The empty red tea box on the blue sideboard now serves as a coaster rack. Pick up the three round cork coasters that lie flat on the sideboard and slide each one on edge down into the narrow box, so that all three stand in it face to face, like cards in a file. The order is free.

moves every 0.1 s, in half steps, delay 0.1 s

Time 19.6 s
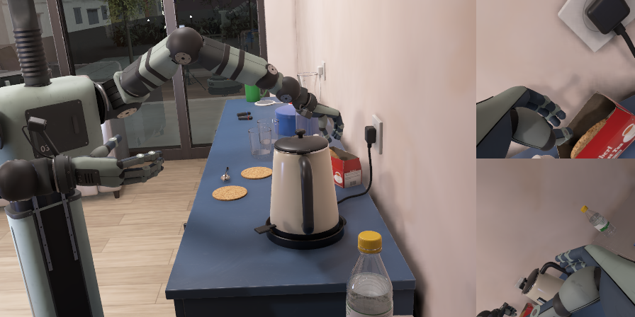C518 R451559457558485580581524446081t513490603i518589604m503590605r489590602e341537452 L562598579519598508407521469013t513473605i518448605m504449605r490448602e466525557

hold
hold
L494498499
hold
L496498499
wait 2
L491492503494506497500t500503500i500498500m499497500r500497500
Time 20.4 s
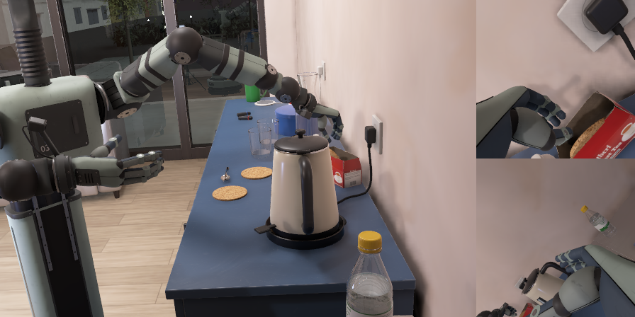C518 R451559457558485580581524446081t513490603i518589604m503590605r489590602e341537452 L562598578519598508407521469013t513473605i518448605m504449605r490448602e465525557

L479486506487512496500t500506500i500494500m499493500r500494500
L453484512477520492500t500509500i500491500m500490500r500491500
L428488516468528488500t500511500i500489500m500489500r500490500
L408494516461534489500t500512500i500489500m500489500r500489500
L396500512461536491500t500512500i500489500m500489500r500489500e497454589
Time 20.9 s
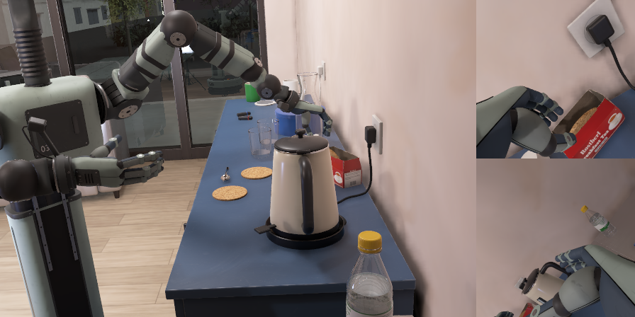C518 R451559457558485580581524446081t513490603i518589604m503590605r489590602e341537452 L550595580526596485404523481033t513483605i518438605m503437605r490437602e462515564

L397506510463534493500t500512500i500489500m500489500r500488500
L399512507466532496500t500512500i500488500m500489500r500488500
L400520503467534500500t500512500i500488500m500489500r500488500
L396526500469536503500t500512500i500489500m500489500r500489499
L393532498471538505500t500511499i500490499m500488500r500489499
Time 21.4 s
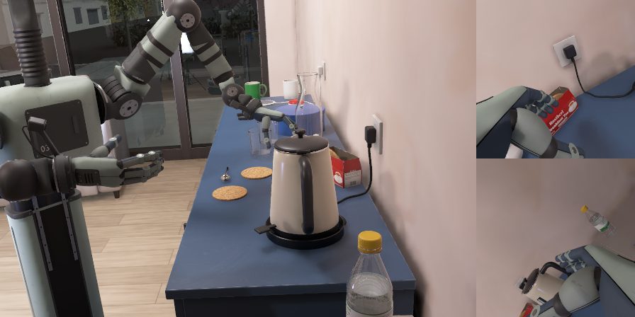C518 R451559457558485580581524446081t513490603i518589604m503590605r489590602e341537452 L523599581519584449403524504070t513502605i518419606m503420606r490419603e463508592

L391538495472538507500
L394548492476538510500t500504499r500496500
L400556489480538513500e520568581
L415562487483536515500e514568569
L433560488487532514500
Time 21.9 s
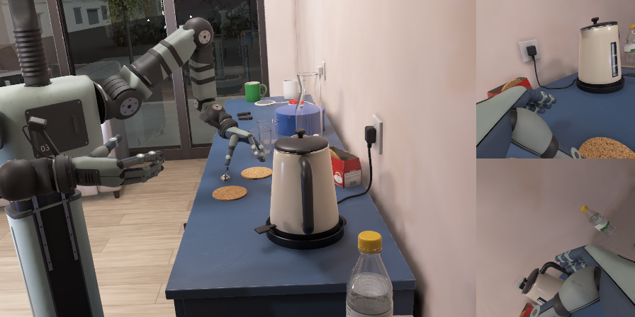C518 R451559457558485580581524446081t513490603i518589604m503590605r489590602e341537452 L495611578492571430407520531081t513511603i518412605m503410606r490410602e470522618

L457548492494522509500
L478532496497512506500
L492516499
L496504501
hold
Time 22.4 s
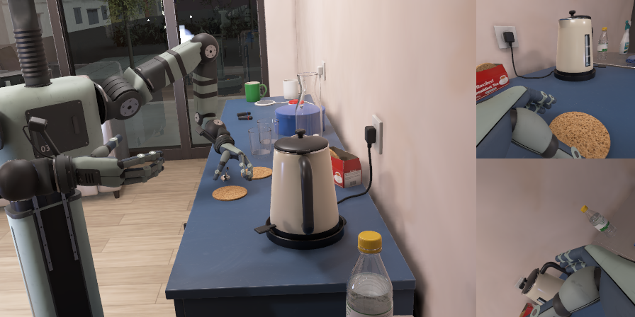C518 R451559457558485580581524446081t513490603i518589604m503590605r489590602e341537452 L487621576478566429411516543081t513510603i518412605m503410606r490410602e472534626

hold
L498500502
L498510502
L498522502
L498526502
L496524501
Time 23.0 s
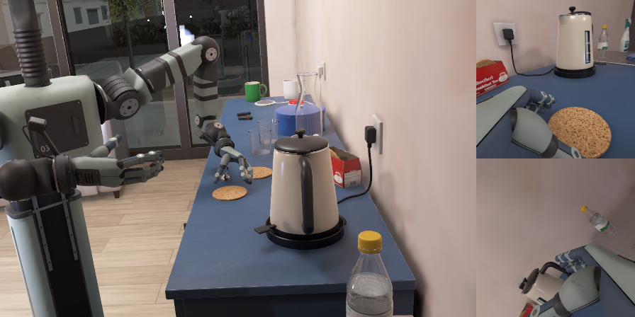C518 R451559457558485580581524446081t513490603i518589604m503590605r489590602e341537452 L487624576478567429411516543081t513510603i518412605m503410606r490410602e472537627

L496514499
L495506495
L494502489
L493500484
L493500481
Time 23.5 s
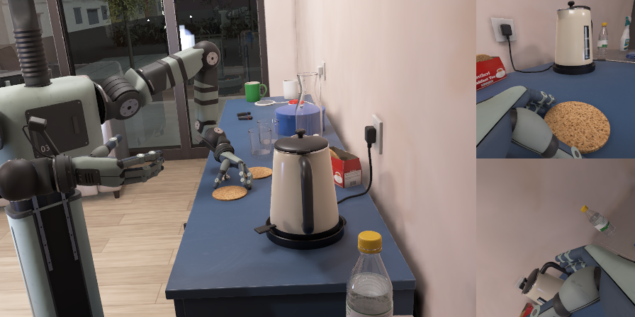C518 R451559457558485580581524446081t513490603i518589604m503590605r489590602e341537452 L487627575478567429411516543081t513511603i518412605m503410606r490410602e473540629

L496500475
L499502457500498500500
L503500438
L506500428t498499500
L507500424
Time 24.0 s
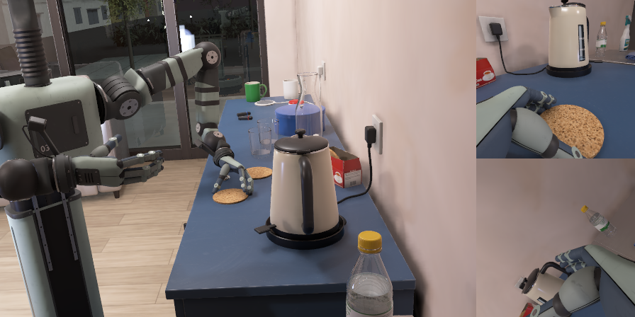C518 R451559457558485580581524446081t513490603i518589604m503590605r489590602e341537452 L487627563478567429411516542081t514512603i518412605m503410606r490409602e473541628

L507500424500498498500t498498501r499501500
L505500424t497497501
L501500423500498500500
L499500423t497496501r499501501
L487512433504498501500t497496501
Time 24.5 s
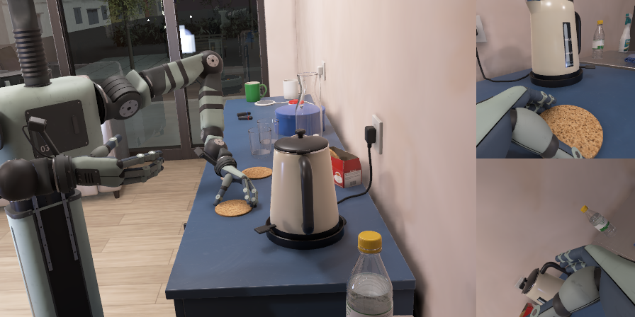C518 R451559457558485580581524446081t513490603i518589604m503590605r489590602e341537452 L489627542479567428410516541081t514512603i518412605m503410606r490409601e474548630

L492498432502498498500t497496501
L488494429500498498500t495495501r498503501
L478498419t495495501r498504501
L466502417t496496501
L464500427500498500500
